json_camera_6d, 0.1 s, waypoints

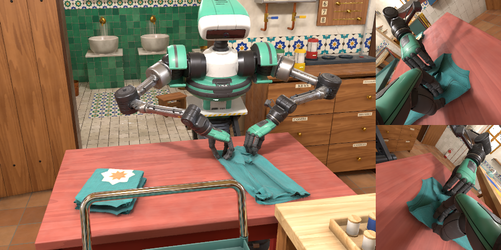R 128 117 1422, 11 92 38, 95 -21 22, 8, tips 14 35 124, 21 58 125, 4 58 125, -13 58 122, -27 61 110. L 258 101 1459, -8 94 33, 95 -3 32, 9, tips 15 -35 124, 21 -58 125, 4 -59 125, -12 -59 122, -28 -61 110. Base. Camera 644, -1 -93 -36
{"right": {"position": [0.128, 0.117, 1.422], "rotation": [-0.279, -0.342, 0.897, 0.954, -0.208, 0.217], "gripper": 0.008, "thumb": [0.014, 0.035, 0.124], "index": [0.021, 0.058, 0.125], "middle": [0.004, 0.058, 0.125], "ring": [-0.013, 0.058, 0.122], "little": [-0.027, 0.061, 0.110]}, "left": {"position": [0.258, 0.101, 1.459], "rotation": [-0.315, -0.340, 0.886, 0.946, -0.033, 0.324], "gripper": 0.009, "thumb": [0.015, -0.035, 0.124], "index": [0.021, -0.058, 0.125], "middle": [0.004, -0.059, 0.125], "ring": [-0.012, -0.059, 0.122], "little": [-0.028, -0.061, 0.110]}, "base": [0.000, 0.000, 0.000]}

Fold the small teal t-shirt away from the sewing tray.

{"right": {"position": [0.128, 0.120, 1.423], "rotation": [-0.279, -0.343, 0.897, 0.954, -0.208, 0.217], "gripper": 0.008, "thumb": [0.015, 0.036, 0.124], "index": [0.021, 0.057, 0.125], "middle": [0.004, 0.057, 0.125], "ring": [-0.013, 0.058, 0.122], "little": [-0.027, 0.061, 0.110]}, "left": {"position": [0.258, 0.103, 1.460], "rotation": [-0.315, -0.341, 0.886, 0.945, -0.033, 0.324], "gripper": 0.009, "thumb": [0.015, -0.035, 0.124], "index": [0.021, -0.059, 0.125], "middle": [0.004, -0.060, 0.125], "ring": [-0.012, -0.059, 0.122], "little": [-0.028, -0.061, 0.110]}, "base": [0.000, 0.000, 0.000]}
